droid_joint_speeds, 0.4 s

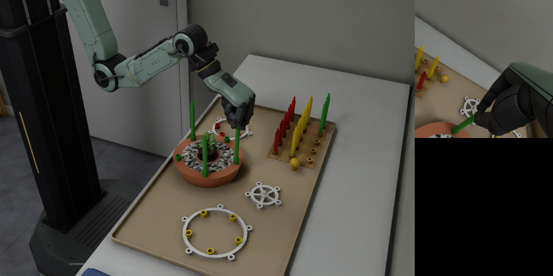R joints 3 14 114 1 -88 -2, 641 -10 195, 5 -1 -100, 100 -2 5, 0, tips 20 47 148, 22 67 150, 8 54 76, -14 52 68. Torso joints 691. Base. Camera 1055 -924 907, -39 70 -60, 87 49 0

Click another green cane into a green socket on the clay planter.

[0.00, -0.03, -0.06, 0.00, 0.08, 0.00, 1.00, -0.005, -0.005, 0.004, -0.002, 0.005, 0.003, 0.000, 0.000, 0.000, 0.000, 0.000, 0.000, -0.001, 0.000, 0.000, 0.000]
